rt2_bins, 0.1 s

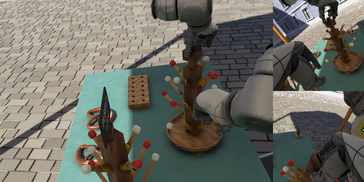R 500 -82 373, 18 -30 -94, -86 -51 -1, 25, tips 14 20 134, 16 74 136, 7 49 68, -11 46 60. L 579 207 322, -8 -29 -96, -27 93 -26, 12, tips 15 -31 134, 16 -71 136, 7 -47 80, -11 -44 71. Base. Camera 835 669 772, -15 -83 -54, -96 25 -13

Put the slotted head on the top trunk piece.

0 128 128 126 128 128 128 230 128 128 128 128 128 128 128 128 128 128 128 128 128 128 128 128 128 128 226 128 128 128 128 128 128 128 128 128 128 128 128 128 128 128
